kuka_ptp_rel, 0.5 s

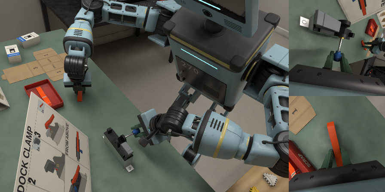R joints 130 54 -116 100 -90 90 -8, 479 -378 17, -20 -26 -95, -79 61 0, 25. L joints 120 33 -95 107 96 -47 64, 495 -4 88, 6 -62 -78, -14 -78 61, 20. Torso joints 355. Base. Camera 910 318 772, -58 -43 -69, -68 73 11

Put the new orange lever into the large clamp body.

R: PTP_REL {A1 3.76, A2 0.10, A3 -1.21, A4 0.23, A5 3.12, A6 1.62, A7 4.46}
R: GRIP(0.0)
L: PTP_REL {A1 0.30, A2 0.08, A3 0.14, A4 0.19, A5 0.09, A6 -0.16, A7 0.15}
L: GRIP(0.0)
SET_torso({t1 -2.0})
